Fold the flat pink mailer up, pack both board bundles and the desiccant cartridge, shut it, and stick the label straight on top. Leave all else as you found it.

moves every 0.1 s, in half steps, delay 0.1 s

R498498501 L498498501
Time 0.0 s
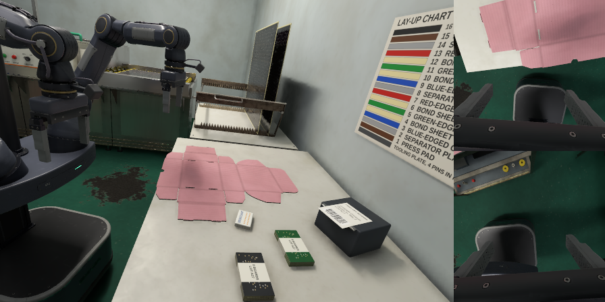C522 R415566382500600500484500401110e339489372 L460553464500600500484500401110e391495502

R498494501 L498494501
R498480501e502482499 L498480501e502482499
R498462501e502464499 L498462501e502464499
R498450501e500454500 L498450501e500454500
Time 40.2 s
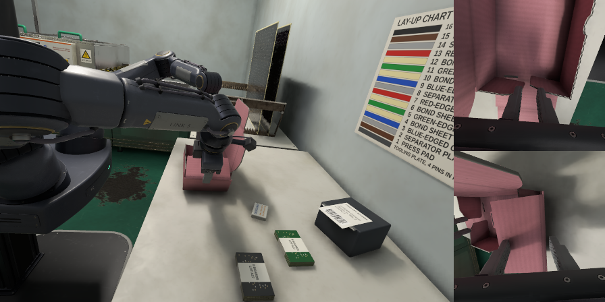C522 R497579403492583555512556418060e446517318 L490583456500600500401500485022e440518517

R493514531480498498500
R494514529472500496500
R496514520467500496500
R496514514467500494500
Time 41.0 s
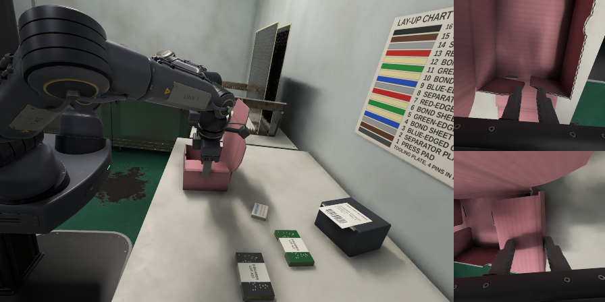C522 R496582410496595530514531406045e451508333 L490583456501600500401501485022e441518517

hold
hold
R499504503
R499502503503500501500 L501514504502500499503
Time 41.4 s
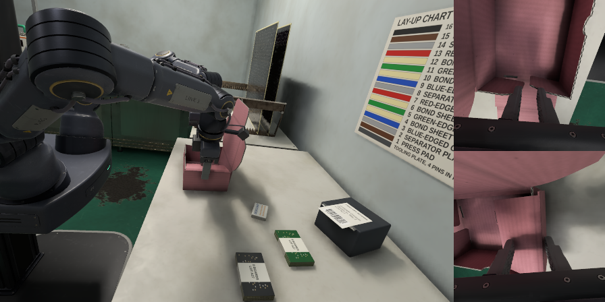C522 R496584411496596529514529405046e452508334 L490582456500600499401500485022e441519517

R499496498516500503500e497522470
R501492496528500504500
R500492494521500502500 L499514503501500502500
L494514502498500507500
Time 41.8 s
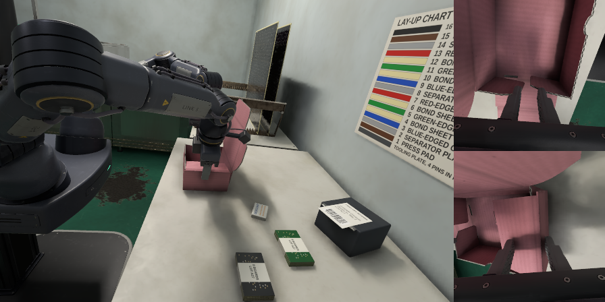C522 R496583410494591541514541410046e451511329 L490582456500600500401500485024e441519517

L494514502499500511500
L494514502499500511500
L494512502500500506500
R498500501498500501500
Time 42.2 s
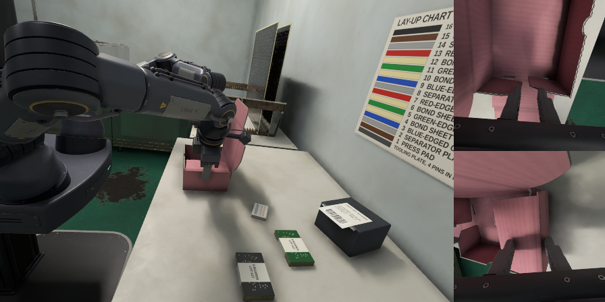C522 R496582410494591542514542410046e450512327 L490582456493600499401493485024e442520516

R497506505485500498500
R499512509474500496500
R498508507480500496500
R499504503491500499500
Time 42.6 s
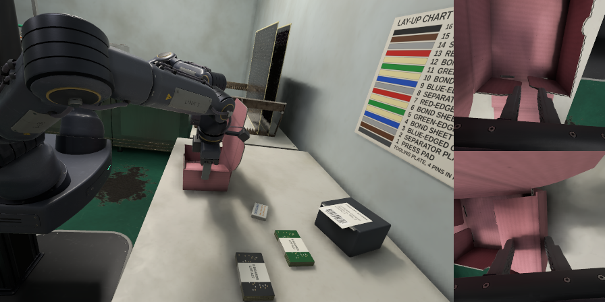C522 R496584411495595531515531406046e452509332 L490582456493600499401493485025e442520516

hold
hold
R506508500490504487500
R513516502481506472500
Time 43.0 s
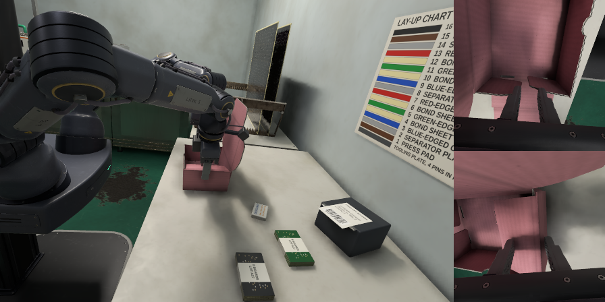C522 R496584411496596528515529405046e452509334 L490582456493600499401493485025e442520516

R516516505479506467500
R518516503480506464500
R516516503484504461500e490470535
R513516502488504460500e491474532
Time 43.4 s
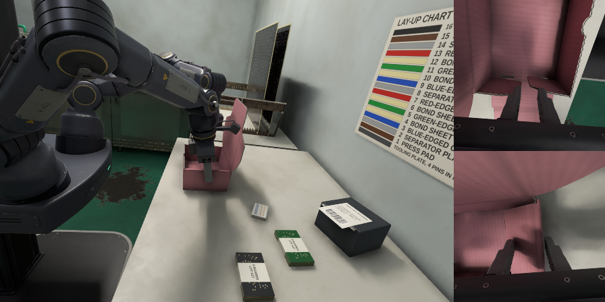C522 R500588412521597514515511402046e450501341 L490582456493600499401493485025e442520516

R515514502489502459500
R515510502494502460488
R517508501500502458500
R517506501503500461476
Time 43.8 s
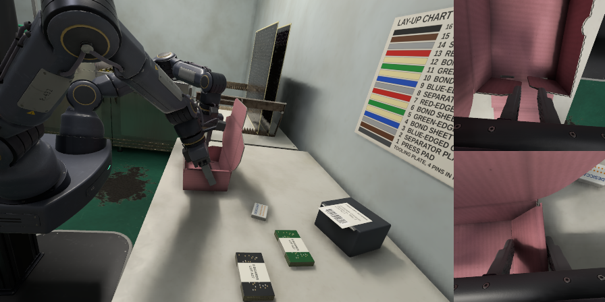C522 R503590412549587508515500401046e448496348 L490582456493600499401493485024e442520516

R511504496504500478500
R505502494502500493490
R503500491501500497490
R504500486499500498490
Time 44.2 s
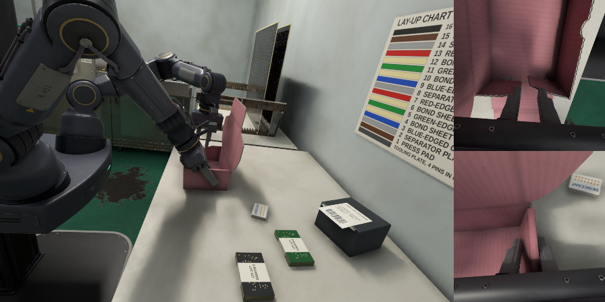C522 R505591411561579510515501401024e447494350 L490582456493600499401493485025e442520516

R503500484497502499490
R505500482498502501490
R503500484498502501500
R503502489496502499491
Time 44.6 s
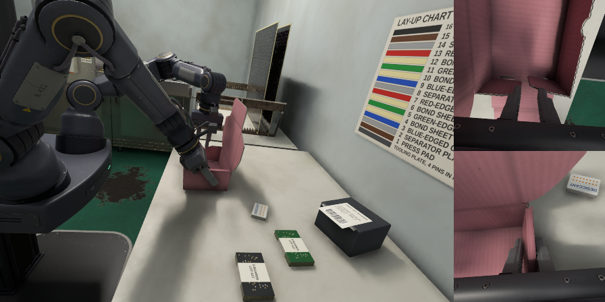C522 R505591410560579512516503401016e446494348 L490582456493600498401493485025e442520516

R503502491496502499492
R503502495496502499495
R503502495496502499495
R503502495498500501495
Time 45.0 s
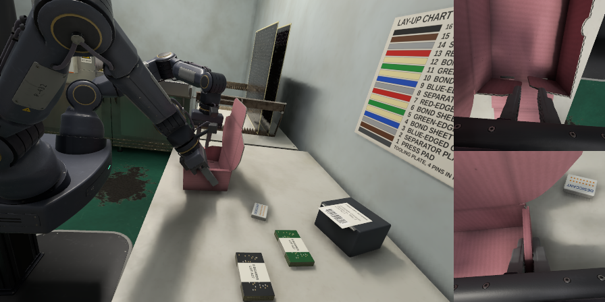C522 R506591409561579510515501401009e446494348 L490582456493600498401493485025e442520516

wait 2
R501506497500502500508
R501510497
R501516497
R501524497
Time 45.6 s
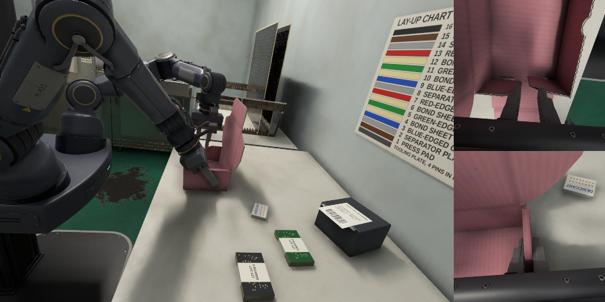C522 R506591409561579510515500401009e446494349 L490582456493600499401493485025e442520516

R501528497500500500508
R501530497
R501528497
R503530497
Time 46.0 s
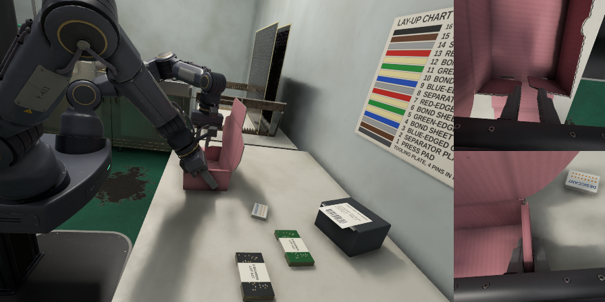C522 R505594409560579510516500401010e448495349 L490582456493600499401493485024e442520516

R503530497
R505530496
hold
R505528496
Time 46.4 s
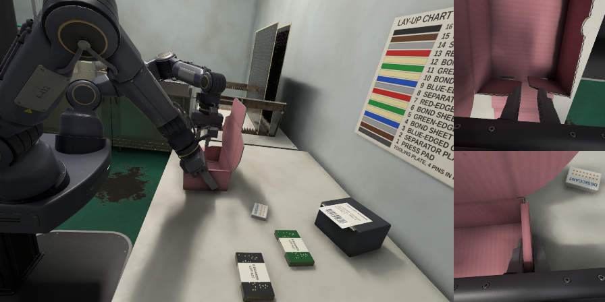C522 R505594409559580509516500401010e448495349 L490582456493600498401493485024e442520516

R505520496
R505512496
R505510496
hold
